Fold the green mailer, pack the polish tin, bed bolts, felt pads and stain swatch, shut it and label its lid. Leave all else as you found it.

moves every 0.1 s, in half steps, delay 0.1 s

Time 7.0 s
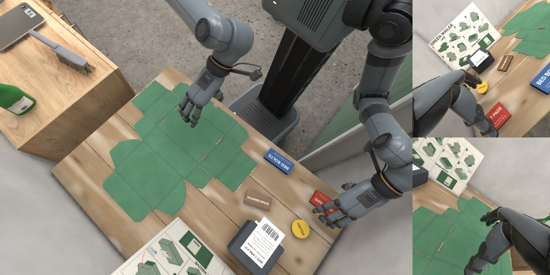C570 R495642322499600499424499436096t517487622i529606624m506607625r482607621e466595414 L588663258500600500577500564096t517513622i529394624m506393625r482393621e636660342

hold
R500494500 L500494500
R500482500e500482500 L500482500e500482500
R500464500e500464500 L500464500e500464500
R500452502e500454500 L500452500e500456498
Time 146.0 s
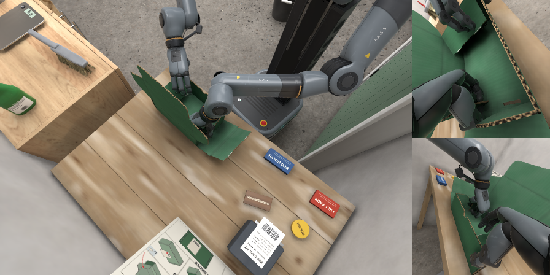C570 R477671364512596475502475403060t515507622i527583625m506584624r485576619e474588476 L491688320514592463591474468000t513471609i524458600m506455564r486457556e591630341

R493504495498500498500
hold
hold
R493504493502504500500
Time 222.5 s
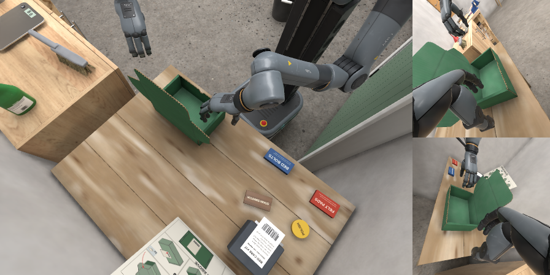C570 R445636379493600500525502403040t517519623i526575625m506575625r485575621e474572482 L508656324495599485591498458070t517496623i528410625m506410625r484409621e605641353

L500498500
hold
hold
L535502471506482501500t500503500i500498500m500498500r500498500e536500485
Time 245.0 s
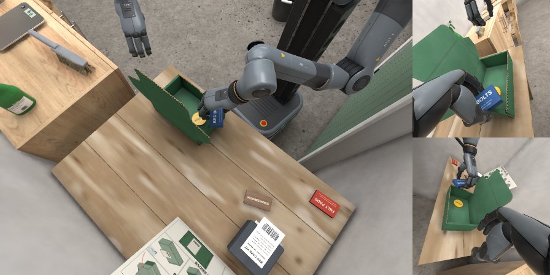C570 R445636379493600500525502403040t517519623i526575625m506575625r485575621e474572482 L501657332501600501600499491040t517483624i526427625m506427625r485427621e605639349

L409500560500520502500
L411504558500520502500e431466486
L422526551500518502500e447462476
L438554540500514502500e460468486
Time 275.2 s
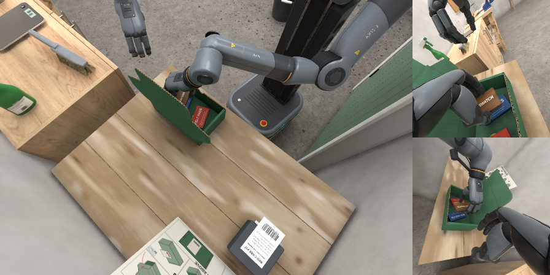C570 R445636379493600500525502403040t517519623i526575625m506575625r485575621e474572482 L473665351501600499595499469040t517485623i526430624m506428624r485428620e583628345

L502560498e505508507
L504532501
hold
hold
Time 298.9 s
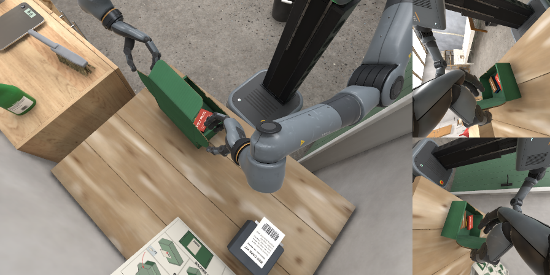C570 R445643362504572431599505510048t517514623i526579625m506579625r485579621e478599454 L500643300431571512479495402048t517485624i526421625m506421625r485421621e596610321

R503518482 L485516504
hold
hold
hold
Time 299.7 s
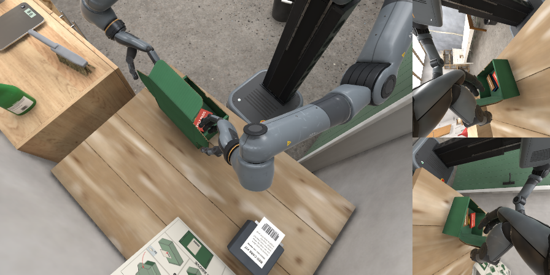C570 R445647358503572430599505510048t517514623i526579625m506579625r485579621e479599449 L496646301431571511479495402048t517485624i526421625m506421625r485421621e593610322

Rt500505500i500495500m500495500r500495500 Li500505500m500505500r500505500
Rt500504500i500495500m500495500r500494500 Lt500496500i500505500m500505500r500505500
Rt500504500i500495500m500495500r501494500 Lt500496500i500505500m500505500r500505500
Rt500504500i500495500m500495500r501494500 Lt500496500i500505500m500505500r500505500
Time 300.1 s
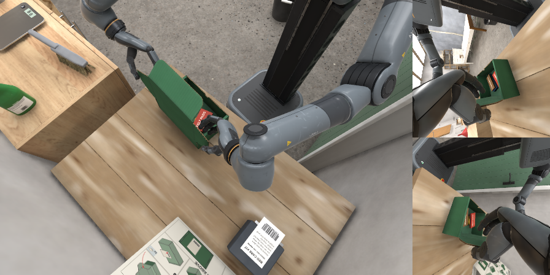C570 R445646358503572430599505510038t517519624i526574625m506573625r485573621e479599449 L497646301431571511479495402037t517480624i526427625m506427625r485427621e593610322

Rt500504500i500495500m500495500r501494500 Lt500496500i500505500m500505500r500506500
Rt500504500i500495500m500495500r501494500 Lt500496500i500505500m500505500r500506500
Rt500504500i500495500m500495500r501494500 Lt500496500i500505500m500505500r500506500
Rt500499500i500495500m500495500r501494500 Lt500496500i499505500m500505500r501506500
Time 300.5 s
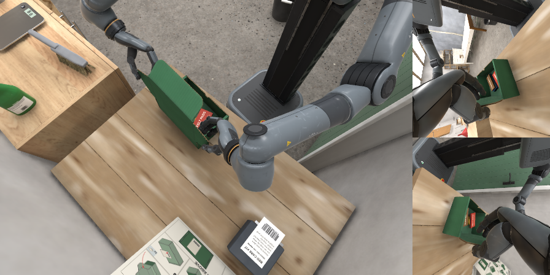C570 R445647358503572430599505510027t517523624i525567625m506567625r486566621e479599449 L496646301431571511479495402026t517475624i525433625m506433625r486434621e593610322

Ri500495500m500495500r501494500 Lt500496500i499505500m500505500r501506500
Ri500495500m500495500r501494499 Lt500501500i499505500m500505500r500500499
Ri499495500m500495500r501493499 Lt500501500i499506500m500505500r500499499
Ri499494500m500495500r500499499 Li499506500m500506500
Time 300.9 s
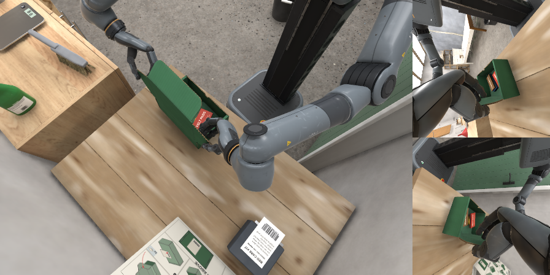C570 R445647358503572430599505510023t516522624i525561625m506561625r486559622e479599449 L497646301431571511479495402017t517472624i525439625m506439625r486438622e593610322

R500500500i499494500m500495500 Li499506500m500506500
Ri499494500m500495500 Li499506500m500506500
Rt500504500m500497500 Lt501494499i500503499m500501499
Rt501511498i500497498m500499499 Lt501486497i500505497m500502498r500501500
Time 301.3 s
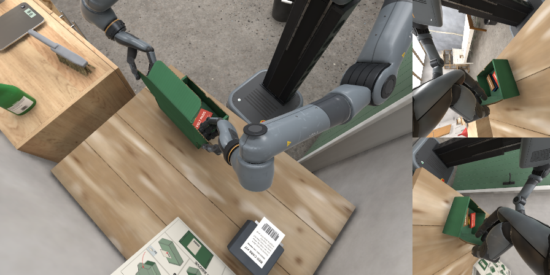C570 R445647358503572430599505510017t516521624i524555625m506555625r486559621e479599449 L496646301431571511479495402012t516474624i524446625m506445625r486437621e593610322

Rt501518496i500494496m500498498r500499500 Lt502480495i499507496m500504497r500502500
Rt502521495i499493496m500497498r500498499 Lt501482495i499507497m500507497
Rt501515496m500496498 Lt501487496i500506498m500510496r500502499
Rt501512497i500495499m500493497r500496499 Lt501488496i499507497m500510495r500502499
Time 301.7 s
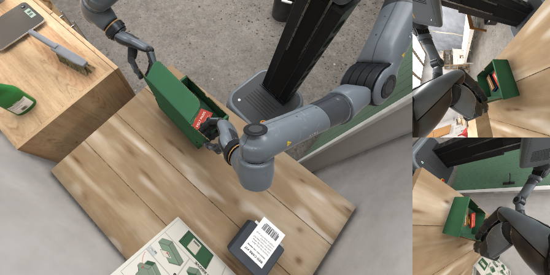C570 R445647358503572430599505510003t517532622i524548622m506554624r486559621e479599449 L497646301431571511479495402002t517466623i524451623m506444625r486438621e593610322

Ri500495499m500492497r500497499 Lt501487496m500510495
Rt501512496i499494498m500491496
Rt501514496 Lt501486496
R502500500i500494498m500491496 L500500502
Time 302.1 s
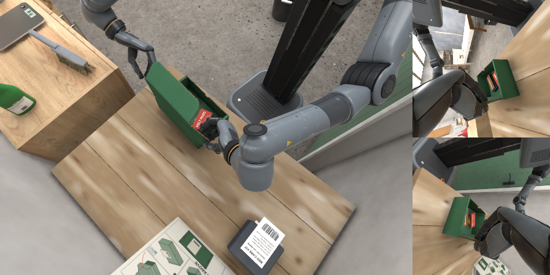C570 R445646358503572430599505510001t517532622i523547622m506553624r487557620e479599449 L497646301431571511479495402001t517466623i524452622m506445625r486440620e593610322

R504500501 L499500504
R506500499 L499500506
R506502499 L501500508
R510502499 L501500510
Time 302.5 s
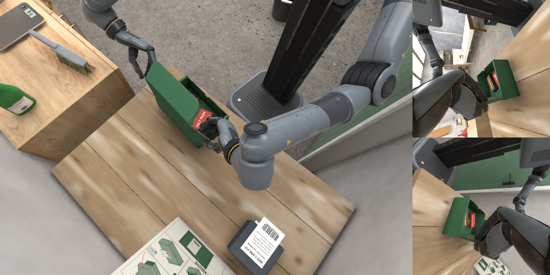C570 R446646358503572431599505510000t517532623i523546623m506552624r487556620e479600451 L497646301431572511479495402000t517466623i524452622m506447624r486440620e594611322

R512502498 L501500510
R512502498 L498500512
R513502496t502516496m500495498r500501501 L498500512t502485495m500506498
R513502496 L498500512
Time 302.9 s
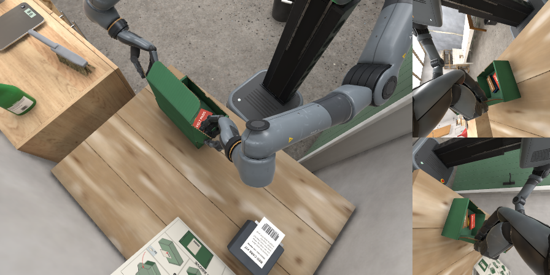C570 R447647359503572431599506510000t517532623i523545622m506550623r487556620e479601453 L497647303431572511479495402000t516466623i524453622m506449623r486440620e596612323

R515502496 L498500512
R513502496t502516495i500495498r500499500 L498500512
R511502493 L497500510
Lt501485495i499507498m500503499
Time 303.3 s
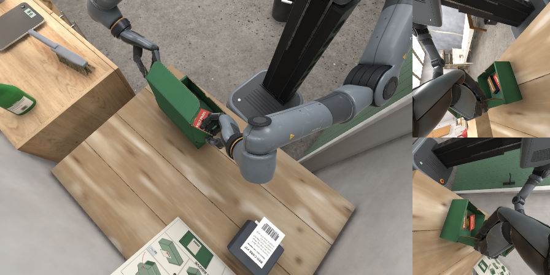C570 R449646359503572431599506510000t517532623i523546623m506548623r487556621e479602454 L498647305431572511479495402000t517466623i524452622m506450624r486440620e597613323

Ri499493497m500498499r500499500 L495502505
hold
hold
L495502503
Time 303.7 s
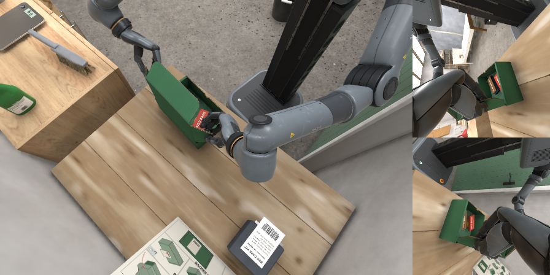C570 R449646359503572431599506510000t517532623i523546623m506548623r487555620e479602455 L498646305431572511480495402000t517466623i524452623m506450624r486440620e597614323

hold
R507502495500506498500 L497502506500494500500
R513502496501516496500 L499502510502482498500
R519502497501524494500 L500500514507476497500
R523502495501528494500 L500500516507474497500
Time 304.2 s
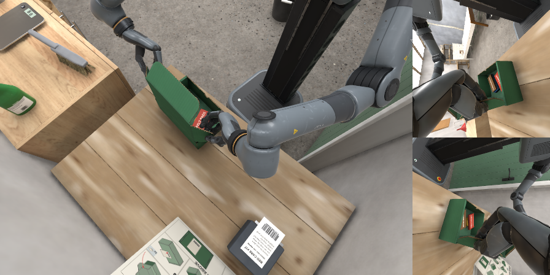C570 R451646359497573431600503499000t517532623i523546623m506548623r487555620e479604460 L498646306431572505490497401000t517466623i524452623m506450624r486440620e601617324

R523502495501528494500 L497502518504472499500t500485495i499508496m500502499
R521502495499528496500t500515495i499492496m500499499r500499500e506510545 L497502518504470501500
R521504495497528495500 L499502520504472503500
R523504493495528495500 L497502522503472505500
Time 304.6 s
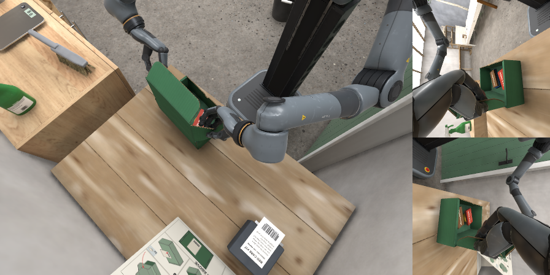C570 R455646358484572433597500477000t517533623i523546623m506549623r487554620e480607470 L498646309432573492512500401000t516466623i524452623m506450624r486440620e609622327

R523504493494528497500 L497504522503472507500
R523506493494528497500 L495504523503472507500
R521506491494528497500 L495504523505472507500
R521506491493528495500i499490495m500499500r500499500 L493504523505472507500
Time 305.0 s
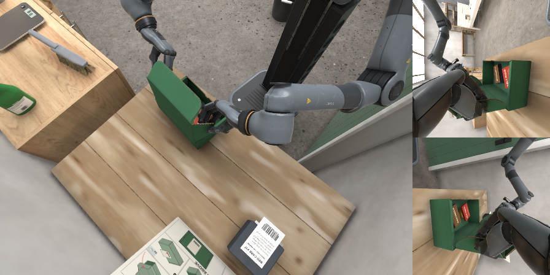C570 R458647357473571434591497460000t516533623i523547623m506549623r487554620e482609476 L498647313432571481530503405000t516466623i524452623m506450624r486440620e614627331

R520508491491528495500 L493506521505474509500
R522508489488526496500 L491506521505474511500
R522508487488526496500 L491508523507474511500
R520510487486526496500 L489508523506474513500
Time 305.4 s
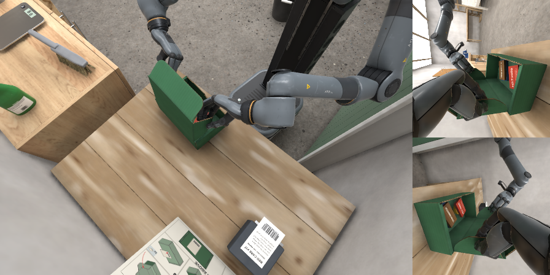C570 R462647356462567436581491442000t516533623i523547623m506549624r487553620e485611482 L497647317432567470548509413000t516466623i524452623m506450624r486440620e619633337

R518510488486522496500 L489508521504478513500
R516508490488516496500 L492508515503484510500i499510495m500501499
R511506492492510497500 L495506509503490507500
Rt502514496i499488494m500499500r500499500
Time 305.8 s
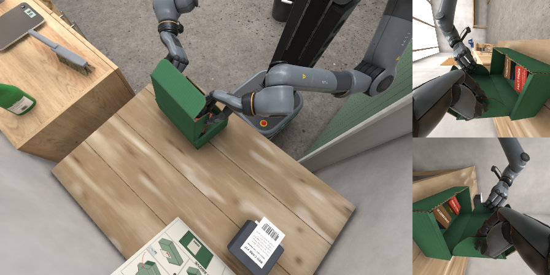C570 R465648354454563437572484432000t516533623i524548623m506549624r487553620e490617485 L495648320432563462559516421000t516466623i524451623m506450624r486440620e621638346

hold
R502504498500500500500
hold
hold
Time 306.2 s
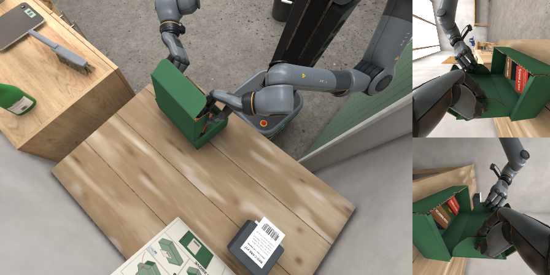C570 R465648354453562437571483431000t516533623i524548623m506549624r487552620e492619485 L495648320432563461560517422000t516466623i524451623m506450624r486440620e622639347

R507512505493498505500 L503512508495504507500t502486496i499511495
R514522514486496510500 L510520514490506517500
R516526518482496514500 L516524516489508519500
R514526516482496514500i499487494m500501500r500499500 L514524514489508519500
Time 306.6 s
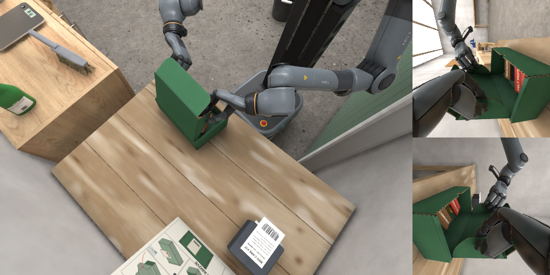C570 R467650355451555432573482434000t516533623i524548623m506549624r487552620e493620488 L497650322427555460557518420000t516465623i524451624m506450624r486440620e625640349

R514528512484496514500 L510528514487506518500
R513526510486496516500 L508528511487504518500
R511528508486496516500 L508528511488504516500t502487496i499513494m500501500
R509528507484498516500t503513496m500496498r500499500 L509528509486504516500
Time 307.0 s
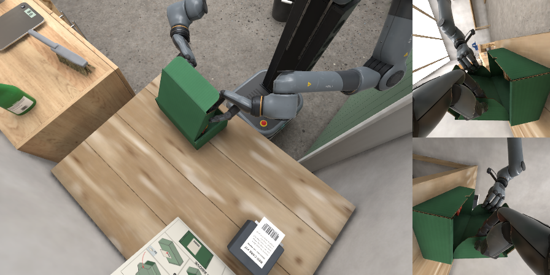C570 R470654358448540425576483438000t516533623i524548624m506550624r487551620e495619493 L499654324419540458552518416000t516465623i524451624m506450624r486440620e632640352

R507528509486500516500 L507528509486504516500
R505528509486500516500 L507528507486502516500
R505528507486498516500 L505530507486502516500
R503526507486498516500 L505528507486502516500
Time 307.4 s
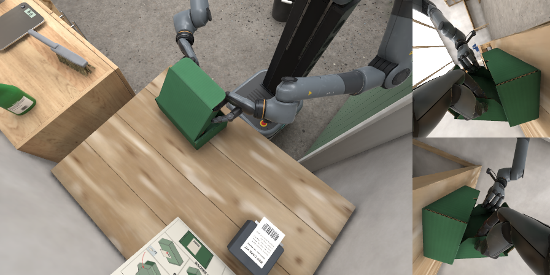C570 R471659360444524421579485440000t516533623i524547624m506549624r487551620e488610493 L501659325414525455549515414000t516465623i524451624m506450624r486440620e637639353

R503524505488498512500 L503524507488502512500
R504518503493500509500 L501518506493502509500
R502510500497500506500 L501512504495500505500
L500506502
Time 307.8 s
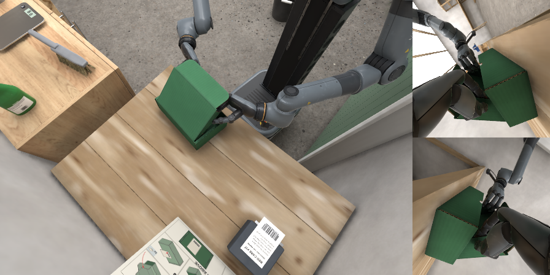C570 R472662361443513419580488441000t516533623i523547624m506549624r487551621e488611491 L502662326412513454548512413000t516465623i524451624m506450624r486440620e637642359

L498504502500502500500i499513493m500499500
hold
hold
L497502504m500504498
Rm500498499r500498499 Le494506513
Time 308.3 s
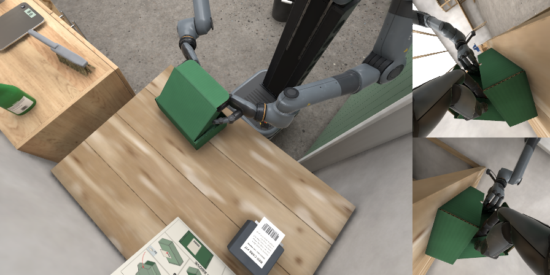C570 R472662361443513419580488441000t516533623i523547624m506549624r487551621e488612491 L502662326412512454547512413000t516465623i524451624m506449624r486440620e637642360

Le485514536
Le477518549
L499504504e474518553
Le478512539
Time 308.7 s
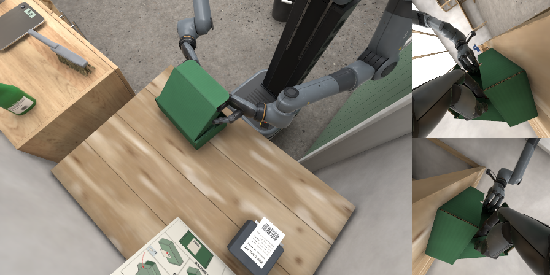C570 R472662361443513419580488441000t516533623i523547624m506549624r487550620e488612491 L502662326412512454547512413000t516465623i524451624m506450624r486440620e634644366

hold
hold
hold
hold
